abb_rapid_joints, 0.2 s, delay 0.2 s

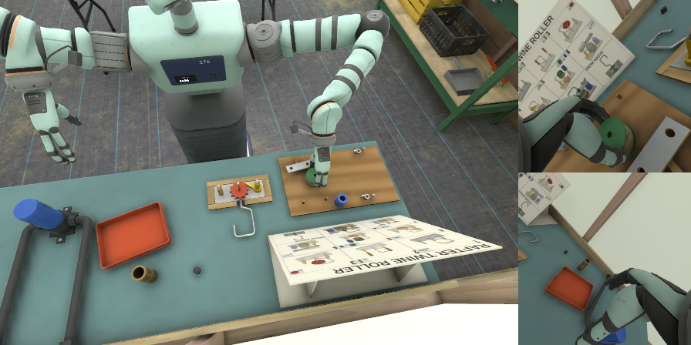R joints 141 99 -87 126 -114 101 -153, 449 -255 1096, 0 0 -100, 100 0 0, 81, tips 13 -10 103, 18 89 104, 3 90 105. L joints 92 102 -84 128 77 -59 80, 506 325 865, 0 0 -100, -100 0 0, 52, tips 13 -4 105, 20 -68 106, 5 -69 105. Torso joints 137. Base. Camera 821 86 1545, -46 9 -88, 16 99 2
T_ROB_R: MoveAbsJ [141.2,98.8,-86.6,126.2,-113.6,100.7,-153.2], vmax, fine, tool0;
T_ROB_R: g_MoveTo 80.6;
T_ROB_R: Set_thumb [12.6,-10.3,103.3];
T_ROB_R: Set_index [17.8,89.0,104.3];
T_ROB_R: Set_middle [3.4,89.6,105.3];
T_ROB_L: MoveAbsJ [92.2,101.6,-84.4,128.3,77.3,-59.4,79.7], vmax, fine, tool0;
T_ROB_L: g_MoveTo 51.5;
T_ROB_L: Set_thumb [12.5,-4.4,104.7];
T_ROB_L: Set_index [20.1,-67.8,105.7];
T_ROB_L: Set_middle [5.4,-69.3,105.4];
Set_torso [137.2];
Set_base [0.0,0.0,0.0];

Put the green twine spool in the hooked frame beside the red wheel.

T_ROB_L: MoveAbsJ [93.1,102.1,-83.8,128.4,79.4,-60.3,78.8], vmax, fine, tool0;
T_ROB_L: g_MoveTo 34.3;
T_ROB_L: Set_thumb [13.6,-16.7,103.8];
T_ROB_L: Set_index [19.1,-61.3,104.2];
T_ROB_L: Set_middle [5.4,-62.5,104.0];
Set_base [0.1,0.0,0.0];
